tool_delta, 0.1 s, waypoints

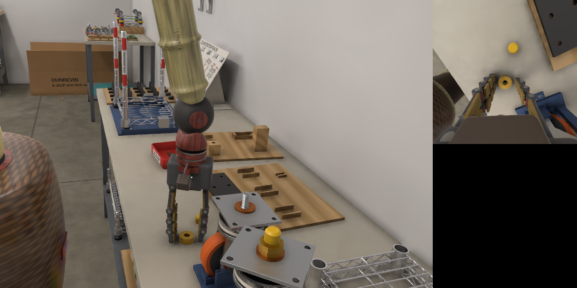R -29 518 744, -1 100 0, 100 1 -6, 48. Base. Camera 542, 3 38 93, 100 -7 0

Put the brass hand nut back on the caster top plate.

R500500500500500501479 B501500500
